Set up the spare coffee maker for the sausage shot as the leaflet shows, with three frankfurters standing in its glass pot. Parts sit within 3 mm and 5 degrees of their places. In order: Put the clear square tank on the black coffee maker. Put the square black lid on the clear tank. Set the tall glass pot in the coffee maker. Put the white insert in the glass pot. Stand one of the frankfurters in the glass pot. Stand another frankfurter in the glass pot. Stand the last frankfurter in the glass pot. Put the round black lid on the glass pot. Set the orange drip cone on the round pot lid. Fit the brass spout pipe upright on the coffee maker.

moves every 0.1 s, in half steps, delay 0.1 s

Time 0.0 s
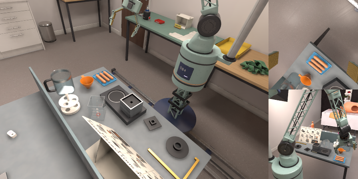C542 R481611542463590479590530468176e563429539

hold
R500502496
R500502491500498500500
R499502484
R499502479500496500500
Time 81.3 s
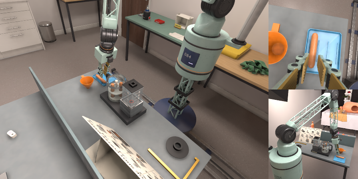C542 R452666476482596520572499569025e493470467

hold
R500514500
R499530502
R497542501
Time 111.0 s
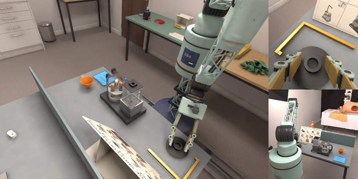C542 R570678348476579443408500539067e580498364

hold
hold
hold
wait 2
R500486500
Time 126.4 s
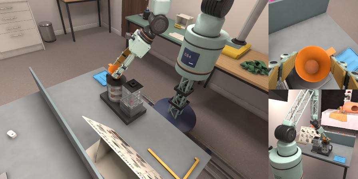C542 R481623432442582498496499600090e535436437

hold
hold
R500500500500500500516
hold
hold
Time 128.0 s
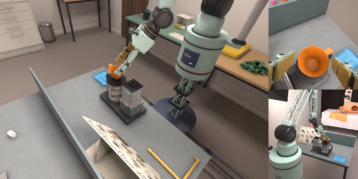C542 R486615431442581498496500600106e543428439

R584490435500500500540
R590504429500500500540
R591518422501500498540
R590530420501500498540
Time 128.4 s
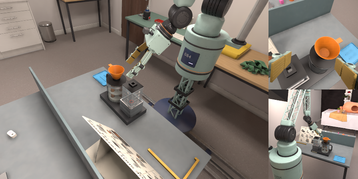C542 R503611418442581498496500600129e559425428

R583536419501500498533
R577538422499498497500
R570540428494496490500
R564540431487498482500
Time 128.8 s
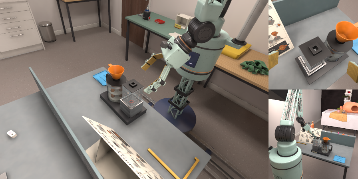C542 R520617403442581499497499600176e575432409

R557540435479506471500
R553538439471514463500
R545532446471520459500
R537528458480524456500
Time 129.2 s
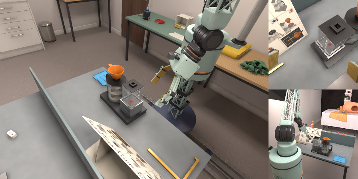C542 R534626388452587492501510600176e578435404

R530522463485526454500
R525520468491528451500
R522518471497530447500
R517512471503528450500
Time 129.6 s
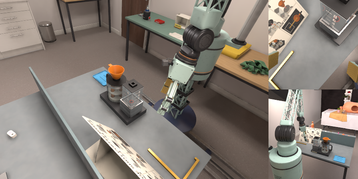C542 R543634379480597488529518594176e570435407

R511504470506522456500
R511502470510516467500
R518514469513514473500
R522522469517514479500
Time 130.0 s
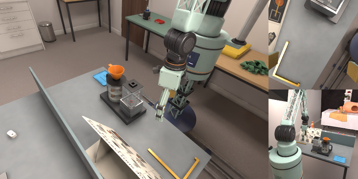C542 R547636374506600493548503588176e561440408

R525524468522512487500
R528524467527510496500
R527526464531508500500
R526526466534506508500
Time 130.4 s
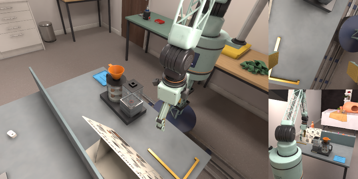C542 R553642365518598511557481580176e562451398

R526528466535504520500
R528528463536502527500
R529528461536500536500
R528530458537498548500
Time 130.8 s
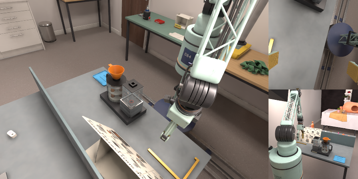C542 R559647358509593536563466570176e574466381

R532530454532496556500
R533534447525492562500
R533536443517490564500
R540542433509488558500
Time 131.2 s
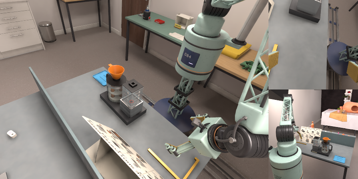C542 R565652349482581556573473563176e599488362

R547546425502486546500
R547548421497488528500
R546548418495492513500
R545548415
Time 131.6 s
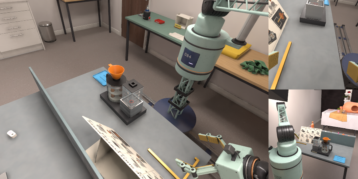C542 R576662332450564558575498566176e621513352

R541546418
R529542434
R512536459
R495528488
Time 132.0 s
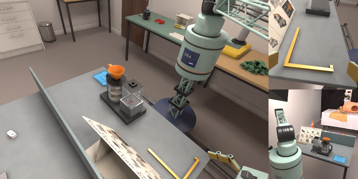C542 R584672315448563558574499567176e629535349

R488520505
R492510507496496498500
hold
hold
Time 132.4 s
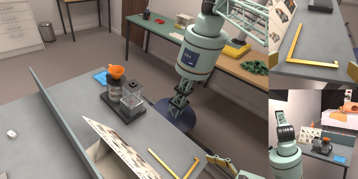C542 R583676314448564557574500568176e628538349

hold
R492510507
R485520517
R478528522
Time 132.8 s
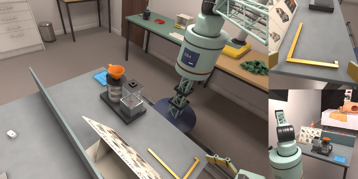C542 R583677314448564556573500568176e628537349

R478530522
R481526520
R486518515
R495508506
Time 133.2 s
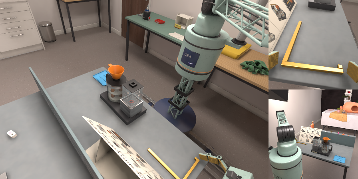C542 R578683319448564556573500568176e625539349

hold
hold
R500498500500500500478
hold
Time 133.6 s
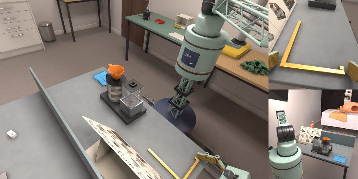C542 R577684320448564556573500568176e624539349

hold
hold
hold
hold
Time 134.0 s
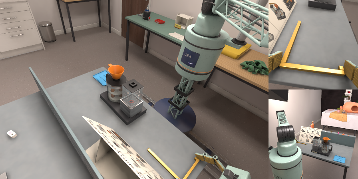C542 R577684320448564556573500568161e624539349

R500500500500500500491
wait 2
R500488500
R499470502
R495440506498500499500
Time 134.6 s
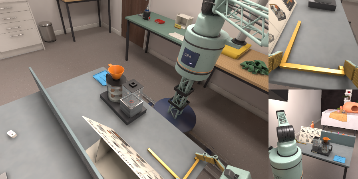C542 R577682320447564556573500569161e624538349

R487418513498498499500
R477412524496496494500
R467416535495494493500
R461422541494492490500
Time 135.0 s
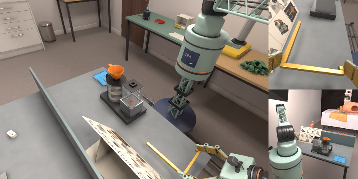C542 R573666324447568551570501572161e623518351

R461428543492488489500
R459432542491486487500
R458436544490482484500
R458440544489480481500
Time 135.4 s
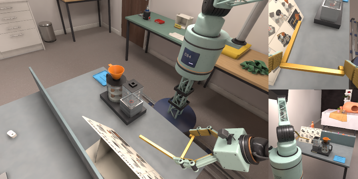C542 R565650334448576539561501579161e616488360

R457442546488478479500
R457440546489476477500
R455440549489474472500
R455442549488472470500
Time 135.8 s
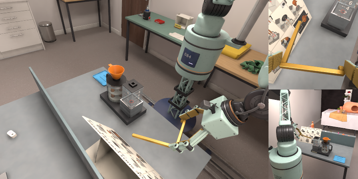C542 R555638344455587521543501590161e605461375

R458448544492476471500
R462454539495478475500
R467460535496480478500
R470466532497482479500
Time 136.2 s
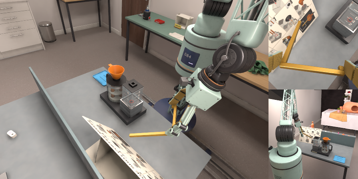C542 R547627353471596506524501597161e590441393

R472468529498484481500
R474472525498484481500
R475472523499484484500
R477474524499486484500
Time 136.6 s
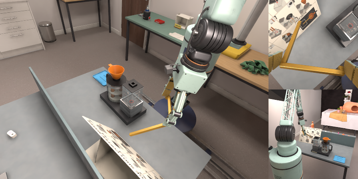C542 R541620360485599501511500599161e579432406

R476474526500486482500
R473470527500484482500
R471468530501480480500
R469464536503478477500
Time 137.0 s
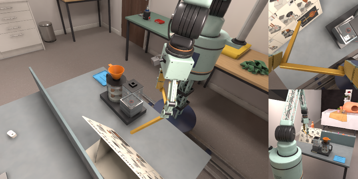C542 R536614366497600500498500600161e571428415

R464460540502476474500
R457450550505470467500
R447440561508464462500
R437434567514460460500
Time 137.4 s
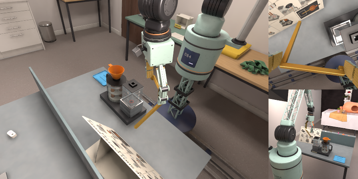C542 R529605374515599503480500598161e560426425

R435434570518460460500
R436434573521462463500
R435434577522464469500
R434432579522470475500
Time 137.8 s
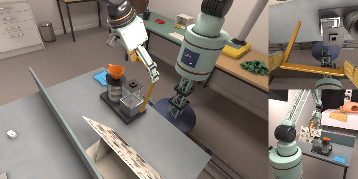C542 R513588391542588522450502586161e544433431

R432434578520476479500
R432438578517480484500
R434444574514484489500
R446460562512490495500
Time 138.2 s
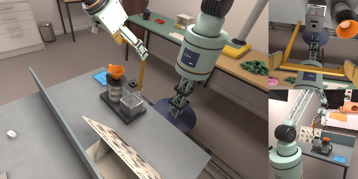C542 R499574407549579537437503577161e534439435

R458482548
R473504531
R489518512
R499520502
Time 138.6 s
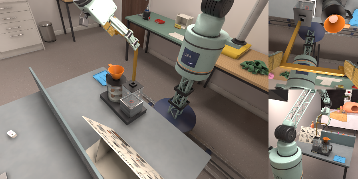C542 R491571416549577541435501576161e529440439

R500510500
R499502502500498500500
hold
hold
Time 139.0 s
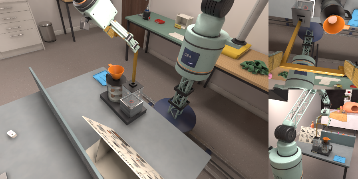C542 R491573416549576543434501575161e529442437

R500506500
R500512500
R498516499
R500518500
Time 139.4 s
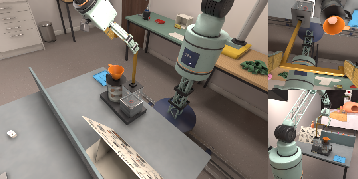C542 R491575416549576543434501575161e528442437

R500526500
R500536500
R498548499
R500558500
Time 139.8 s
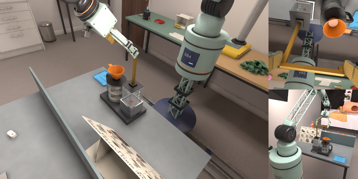C542 R491580416549576543434501575161e526445436

R500562500
R500562500
R500560500
R501560498
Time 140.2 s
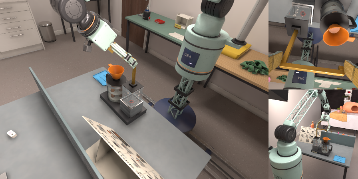C542 R491595416549576543434501575161e522453433

R501554498
R500546500
R500534500
R500524500
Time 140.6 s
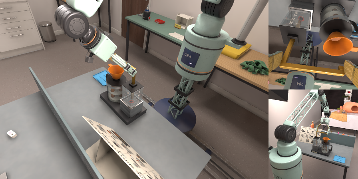C542 R491607416549576543434500575161e518460430

hold
R500502500
hold
hold
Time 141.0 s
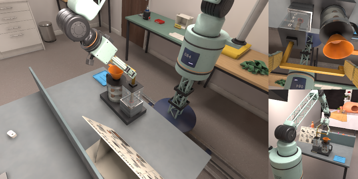C542 R491609416549576543434500575161e517461429

R500500500
R500504500
R500508500
R500510500
R500510500
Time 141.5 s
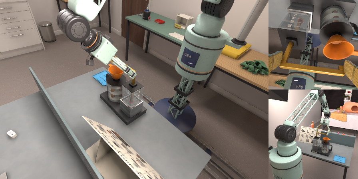C542 R491610416549576543434501575161e517462429

R500510500
R500510500
R500510500
R500510500
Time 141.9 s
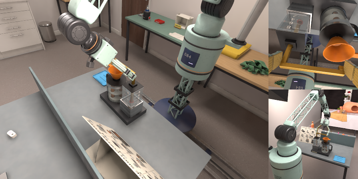C542 R491613416549576543434501575161e516463429

R500510500
R500510500
R500510500
R500512500
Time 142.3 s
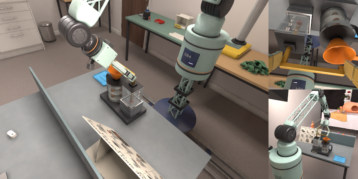C542 R491615416549576543434501575161e516465428

R500512500
R500510500
R500508500
R500508500
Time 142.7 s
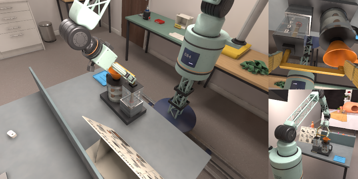C542 R491617416549576543434501575161e515467428

hold
hold
hold
R500500500502502501515
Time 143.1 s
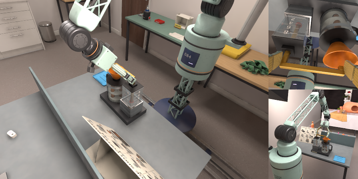C542 R491618416549576543434501575161e515467427

hold
R499502502500500500500
hold
R500500500
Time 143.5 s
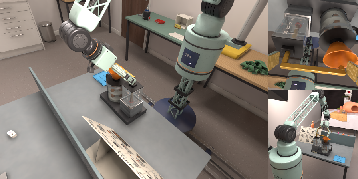C542 R491619416549576543434500575176e514468427

hold
hold
hold
R496490498
R492478494
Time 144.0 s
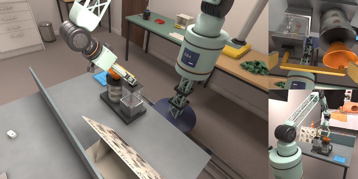C542 R491618416549576543434500575176e514468427

R486460488
R478444482
R467428472
R460424464
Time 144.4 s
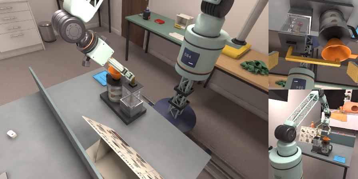C542 R487608413549576542434500575176e516464428

R456432462
R461446467
R471464477
R483480485
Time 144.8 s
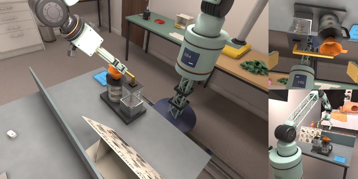C542 R478594405549577542434500575176e517464428

hold
R498500499
hold
hold
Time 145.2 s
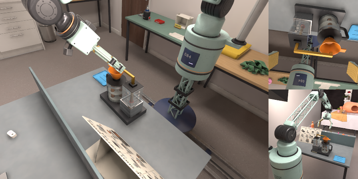C542 R477592404549576542434500575176e516465427

hold
hold
hold
hold
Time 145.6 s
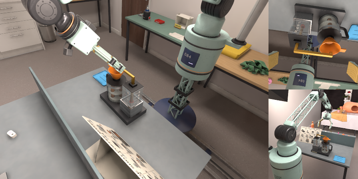C542 R477592404549576543434500575176e516465427

hold
hold
hold
hold
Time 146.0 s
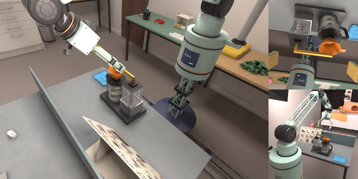C542 R477592404549576543434500575176e516465427

done
